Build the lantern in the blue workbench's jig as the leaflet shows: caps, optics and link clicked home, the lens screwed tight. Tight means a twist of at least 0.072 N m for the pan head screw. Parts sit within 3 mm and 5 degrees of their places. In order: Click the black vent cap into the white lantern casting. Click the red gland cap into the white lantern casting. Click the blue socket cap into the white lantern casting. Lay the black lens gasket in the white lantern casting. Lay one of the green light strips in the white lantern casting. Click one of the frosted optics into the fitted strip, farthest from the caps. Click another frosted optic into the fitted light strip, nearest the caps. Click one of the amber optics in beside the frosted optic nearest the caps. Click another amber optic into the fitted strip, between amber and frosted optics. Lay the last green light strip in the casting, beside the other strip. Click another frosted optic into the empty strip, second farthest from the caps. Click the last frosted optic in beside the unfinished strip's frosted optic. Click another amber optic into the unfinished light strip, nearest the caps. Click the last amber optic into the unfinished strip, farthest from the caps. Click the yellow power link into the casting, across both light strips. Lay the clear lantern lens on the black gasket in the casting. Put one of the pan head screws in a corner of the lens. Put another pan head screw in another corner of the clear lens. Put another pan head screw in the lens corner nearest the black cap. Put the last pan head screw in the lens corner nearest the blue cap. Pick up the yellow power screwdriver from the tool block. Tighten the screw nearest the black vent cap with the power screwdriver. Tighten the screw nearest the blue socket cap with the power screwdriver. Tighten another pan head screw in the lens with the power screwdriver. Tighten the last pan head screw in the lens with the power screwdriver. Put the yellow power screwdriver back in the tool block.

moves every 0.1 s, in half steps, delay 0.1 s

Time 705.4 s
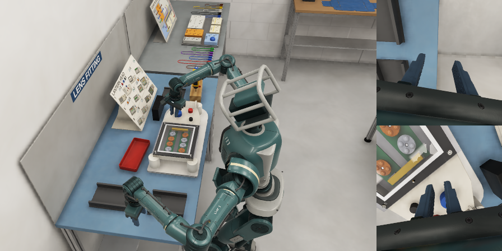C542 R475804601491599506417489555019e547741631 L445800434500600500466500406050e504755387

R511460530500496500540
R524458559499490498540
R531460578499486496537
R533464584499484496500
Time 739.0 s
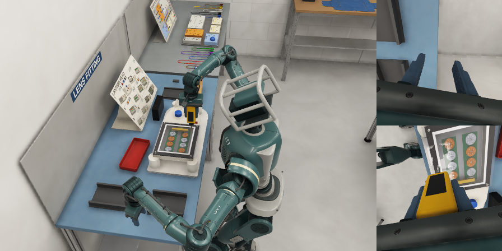C542 R500769561500600502401500512042e545719617 L445800434500600500466500406050e504755387

R507488606e556536548
R506490604e553536540
R506490604e548536533
R505490607502498499500e545534530
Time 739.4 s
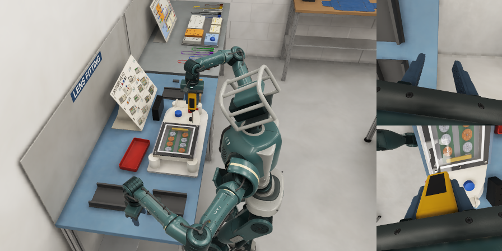C542 R501767584500600501401500512042e557727628 L445800434500600500466500406050e504755387

R505492607e541532525
R506494604e537530520
R506494604e533528515
R504494605e528528513
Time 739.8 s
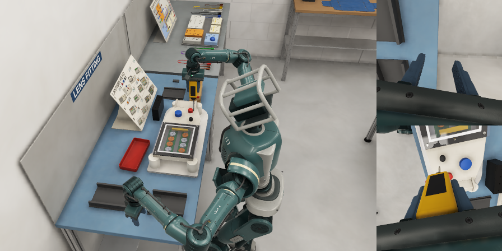C542 R502765607500600501401500511042e567735634 L445800434500600500466500406050e504755387

R505496607500498500500e521522510
R505498607e517516506
R506498604e510512505
R506500604e506510504
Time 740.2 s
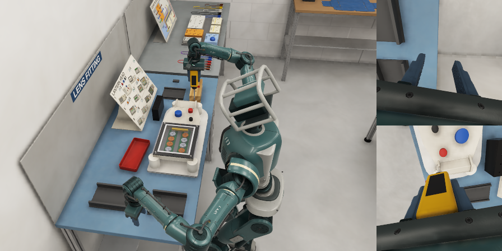C542 R504765631500600500401500511042e572740636 L445800434500600500466500406050e504755387

R507502606e499506503
R504508605502498499500e494502500
R504510603
R504514603
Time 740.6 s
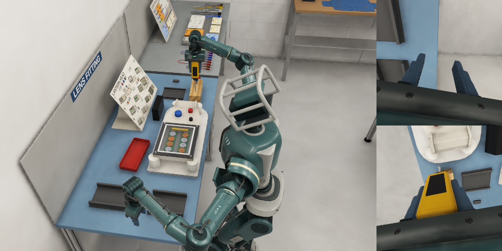C542 R505767654500600500400500510042e572742637 L445800434500600500466500406050e504755387

R505520600
R504534592
R503544578
R501546549
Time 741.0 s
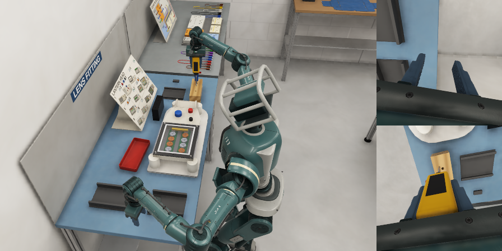C542 R506773675500600500400500510042e567743637 L445800434500600500466500406050e504755387

R499540522
R498522507
R498504501
hold
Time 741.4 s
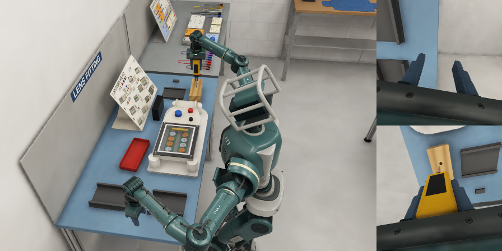C542 R507781680500600501400500510042e566746637 L445800434500600500466500406050e504755387

hold
hold
R497506499
R495516498
R495520498
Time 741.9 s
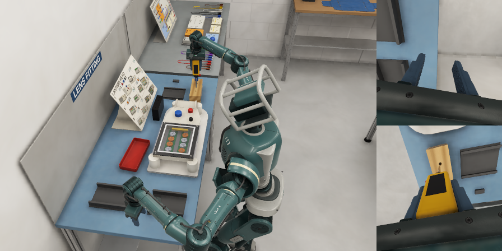C542 R506782680500600501400500510042e566746637 L445800434500600500466500406050e504755387

R496516499
R497506499
R499500498
R500506500
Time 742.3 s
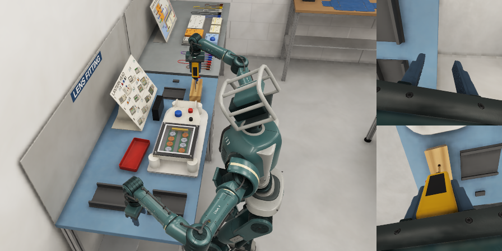C542 R505785680500600501400500510042e566747638 L445800434500600500466500406050e504755387

R500516500
R500520500
R500520500
R500530500
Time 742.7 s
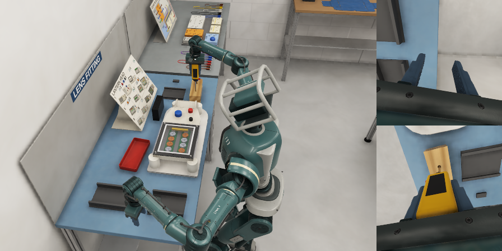C542 R505789680500600501400500510042e566749638 L445800434500600500466500406050e504755387

R502542499
R500546500
R500542500
R499530498e504502501
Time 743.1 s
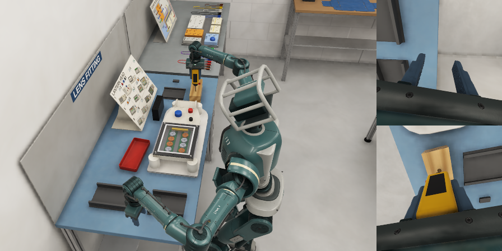C542 R505798680500600501400500510042e568752639 L445800434500600500466500406050e504755387

R501520497
R500508500
hold
hold
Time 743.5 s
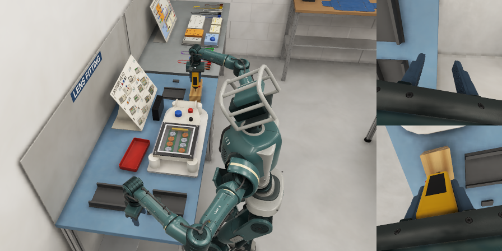C542 R505803680500600501400500510042e569753639 L445800434500600500466500406050e504755387

hold
R500500500500498500518
hold
hold
hold
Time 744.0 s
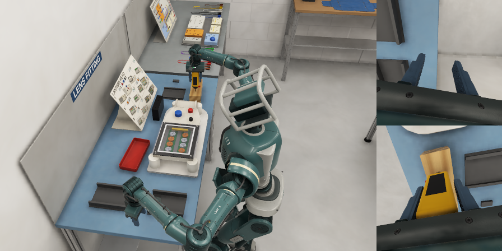C542 R505803680500600501400500509056e568753639 L445800434500600500466500406050e504755387

hold
hold
R500478500
R500454500
R499438498
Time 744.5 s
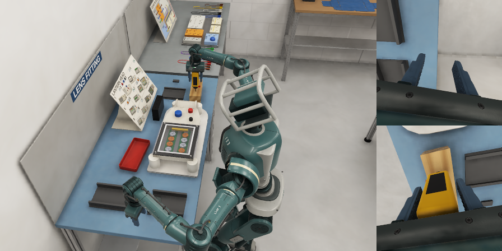C542 R505801680500600501400500509060e568752639 L445800434500600500466500406050e504755387

R499434498
R500430500
R502432495
R516440473
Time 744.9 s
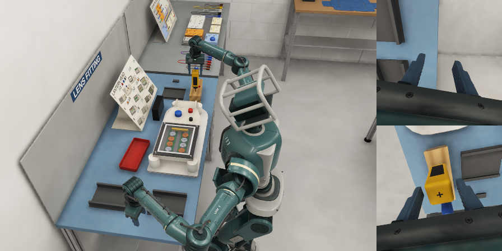C542 R505786680500600501400500509060e566748638 L445800434500600500466500406050e504755387

R532450448
R542462434
R543474431
R534486441
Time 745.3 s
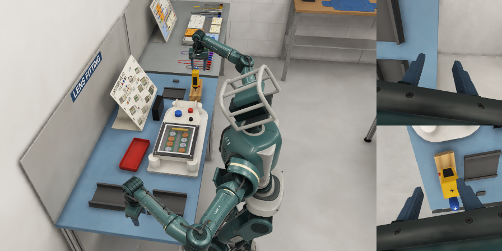C542 R511775670500600502400500509060e574747638 L445800434500600500466500406050e504755387

R524492459
R513496478
hold
hold
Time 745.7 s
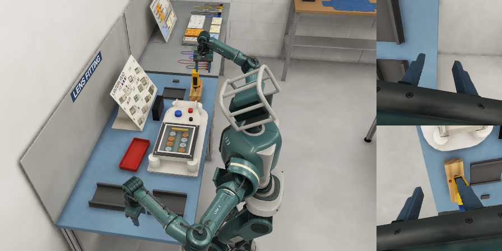C542 R517772661500600502400500509060e581750639 L445800434500600500466500406050e504755387

hold
hold
hold
hold
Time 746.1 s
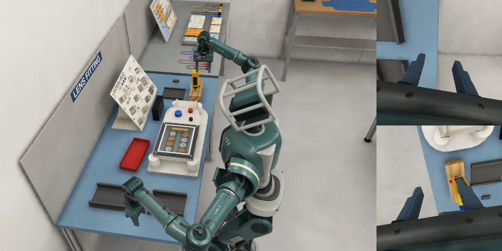C542 R517772660500600501400500509060e581750639 L445800434500600500466500406050e504755387

hold
hold
hold
hold
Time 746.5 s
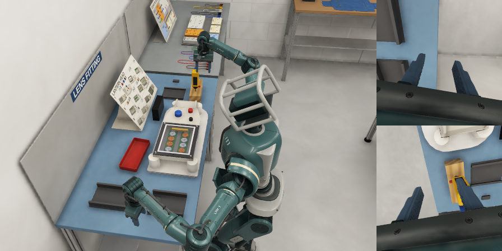C542 R517772660500600501400500509060e581750639 L445800434500600500466500406050e504755387

hold
hold
hold
hold
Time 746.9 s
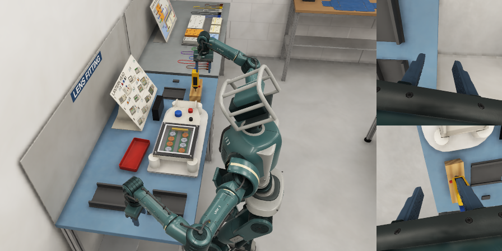C542 R517772660500600501400500509060e581750639 L445800434500600500466500406050e504755387

done
